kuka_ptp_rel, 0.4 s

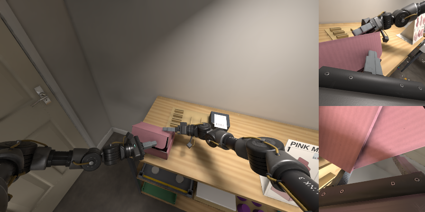R joints 60 10 -111 43 15 42 -57, 627 39 107, 11 96 -26, -60 27 75, 99. L joints 43 47 -95 107 17 -5 -130, 495 98 146, 54 -80 -26, -83 -56 0, 0. Torso joints 891. Base. Camera 132 13 753, 73 11 -68, 16 -99 0

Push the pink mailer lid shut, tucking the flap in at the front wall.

R: PTP_REL {A1 0.03, A2 0.54, A3 -1.23, A4 1.84, A5 1.70, A6 -2.46, A7 -3.03}
L: PTP_REL {A1 -0.92, A2 -2.43, A3 0.23, A4 -5.36, A5 0.29, A6 2.92, A7 0.33}
